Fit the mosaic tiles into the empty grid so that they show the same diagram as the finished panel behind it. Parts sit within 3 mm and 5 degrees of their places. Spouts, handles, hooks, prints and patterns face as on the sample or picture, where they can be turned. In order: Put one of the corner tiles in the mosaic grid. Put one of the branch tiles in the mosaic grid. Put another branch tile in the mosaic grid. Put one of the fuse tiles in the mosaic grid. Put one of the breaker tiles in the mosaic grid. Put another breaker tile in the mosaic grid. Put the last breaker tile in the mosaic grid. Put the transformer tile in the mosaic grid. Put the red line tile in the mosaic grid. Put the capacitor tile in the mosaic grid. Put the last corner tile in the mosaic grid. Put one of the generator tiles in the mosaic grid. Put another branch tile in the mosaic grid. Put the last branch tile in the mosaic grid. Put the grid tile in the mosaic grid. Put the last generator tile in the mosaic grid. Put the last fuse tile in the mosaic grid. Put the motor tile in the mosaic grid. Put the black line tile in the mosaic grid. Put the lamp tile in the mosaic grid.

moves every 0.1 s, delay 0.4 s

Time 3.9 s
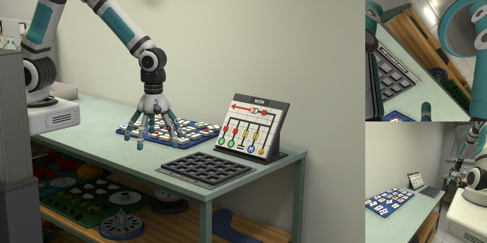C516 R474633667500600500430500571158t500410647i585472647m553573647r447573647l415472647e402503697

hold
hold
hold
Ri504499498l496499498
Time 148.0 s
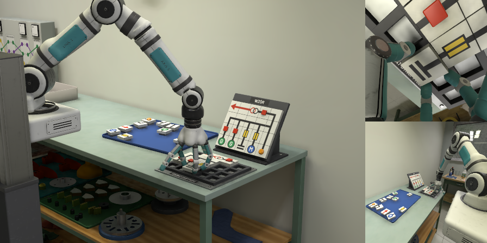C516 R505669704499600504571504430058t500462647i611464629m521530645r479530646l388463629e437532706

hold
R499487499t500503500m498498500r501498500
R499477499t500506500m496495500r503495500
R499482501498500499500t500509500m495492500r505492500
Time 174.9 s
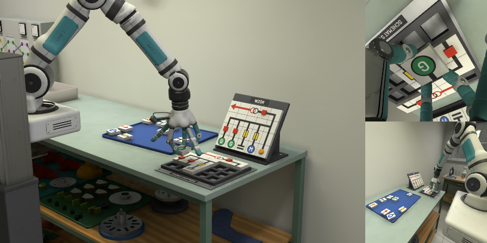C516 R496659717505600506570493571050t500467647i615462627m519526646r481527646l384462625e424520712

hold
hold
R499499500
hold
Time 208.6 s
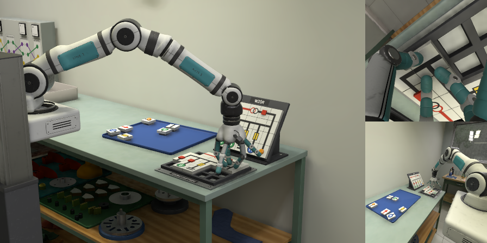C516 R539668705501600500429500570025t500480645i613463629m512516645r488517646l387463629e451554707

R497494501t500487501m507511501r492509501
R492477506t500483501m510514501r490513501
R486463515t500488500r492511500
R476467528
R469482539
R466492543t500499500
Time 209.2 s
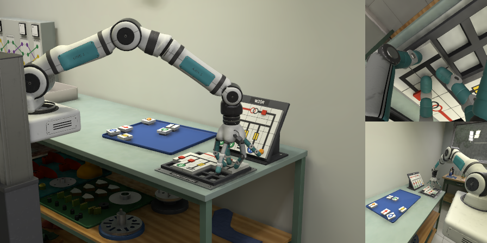C516 R539668706500600500429500570035t500474647i613463629m515521646r485520647l387463629e451553708

R465496543
R465498543500499500500
R465499543
R465499544500499501500
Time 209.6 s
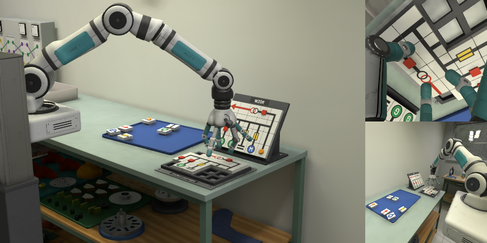C516 R530656717500600500429500570060t500462647i613463629m522531647r478531647l387463629e443540713

R465499544
R465499543501499500500
R465499543501499500500
R466499543
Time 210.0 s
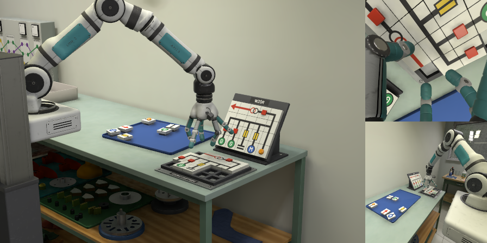C516 R515655736501600500428501570061t500462647i613463629m522531647r477531647l387463629e435531721

R466499543
R466499543500499501500
R466499543
R466499543501499500500
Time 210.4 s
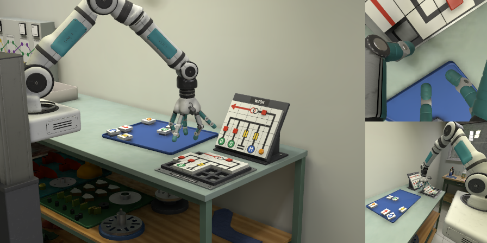C516 R500655755501600500427501569061t500462647i613463629m522531647r477531647l387463629e427525729

R465500542
R465499542
R466499543
R466499543501499501500
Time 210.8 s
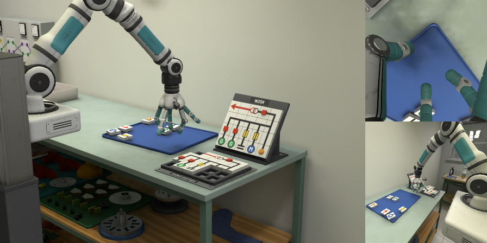C516 R485655774500600499427501568061t500462647i613463629m522531647r477531647l387463629e420523738

R466499543
R466499542500499500500
R466499542500499500500
R466499542
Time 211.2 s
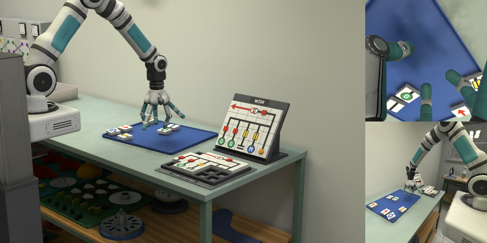C516 R470655793501600500426501568061t500462647i613463629m522531647r477531647l387463629e413522745

R467500542501499501500
R467501542
R467504542
R469511539
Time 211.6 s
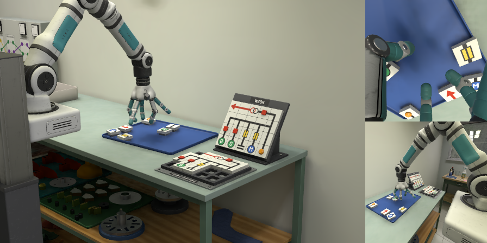C516 R455655812500600499425501567061t500462647i613463629m522531647r477531647l387463629e407523754

R474519532
R485521518501499500500
R495518505
R500510499501500500500
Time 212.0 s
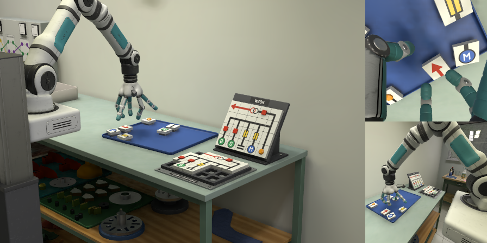C516 R440656831500600500425500566061t500462647i613463629m522531647r477531647l387463629e402528763

hold
hold
hold
hold
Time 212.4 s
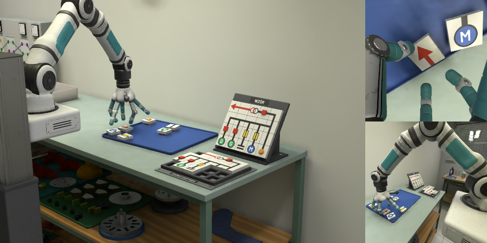C516 R433665841500600500424500565061t500462647i613463629m522531647r477531647l387463629e400534771

hold
R501499497
hold
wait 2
R500505498
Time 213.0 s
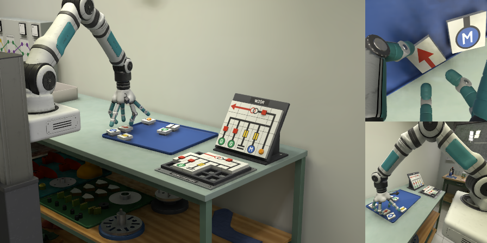C516 R433666841500600500424500565061t500462647i613463629m522531647r477531647l387463629e400535772

R499511498
R499512498
R500510499
R500507499
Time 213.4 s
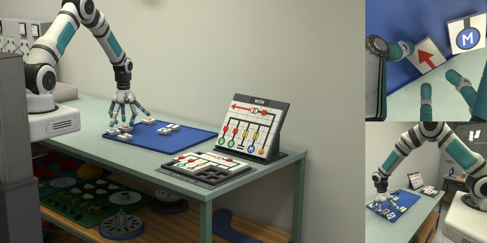C516 R433666840500600500424500565061t500462647i613463629m522531647r477531647l387463629e400535771

R500504499
hold
hold
Rt500506500i501500499m499499500r503495500l496499496
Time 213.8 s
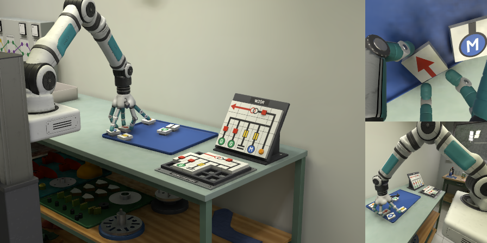C516 R433671840500600500424500565061t500462647i613463629m522531647r477531647l387463629e401537773

Rm494492500r506492500
Ri500500499m494493501
Rm495494501r506493500
R500500498t500504499i498500501m494493500r505493499
Rt500506498m496494498r504493498
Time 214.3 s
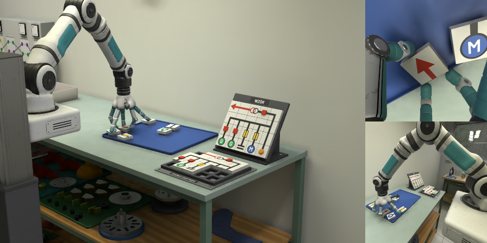C516 R433672840500600500424500565059t500463647i613463629m523531646r478530647l386463628e401538774

Rt500508497m497496497r502494497
Rt500511496m501499497r499497497
hold
hold
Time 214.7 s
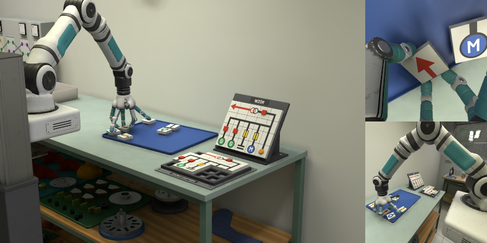C516 R433672840500600500424500565049t500465648i612463629m518525648r482526648l383462625e401538774

hold
hold
R500491499
R500481498
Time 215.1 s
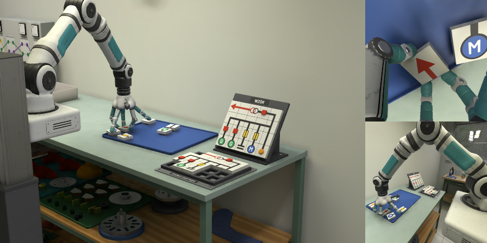C516 R433672840500600500424500565049t500467647i612463629m517527646r482527646l383462625e402538774

R504468493500503500500
R510460486500507500500
R520463476500515500500
R528474467499523500500
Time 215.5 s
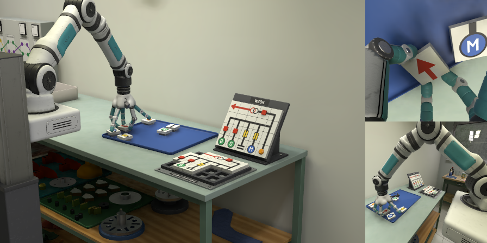C516 R433670840500600500424500565049t500467647i612463629m517527646r482527646l383462625e401537773

R531486464499530500500
R530493465499533499500
R528497466499534499500
R526499467500534499500
